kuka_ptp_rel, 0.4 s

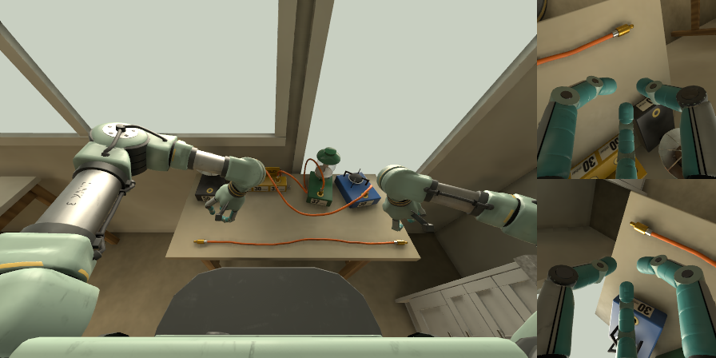R joints 66 63 -86 114 100 -130 20, 411 -462 971, 0 -53 -85, 21 83 -52, 27, tips 0 -21 147, 19 11 146, -19 11 147. L joints 87 18 -113 103 122 -122 52, 441 173 971, 0 52 -85, -21 84 51, 27, tips 0 22 146, 18 -11 147, -18 -11 146. Torso joints 490. Base. Head 0 48. Camera 105 -2 1524, 67 0 -75, 0 -100 0

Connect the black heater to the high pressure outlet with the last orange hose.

R: PTP_REL {A1 -6.61, A2 -5.80, A3 -5.90, A4 -4.77, A5 -7.84, A6 -2.80, A7 0.94}
R: GRIP(27.3)
L: PTP_REL {A1 -7.60, A2 -3.51, A3 -6.78, A4 -3.12, A5 -2.89, A6 -4.31, A7 -0.18}
L: GRIP(27.3)
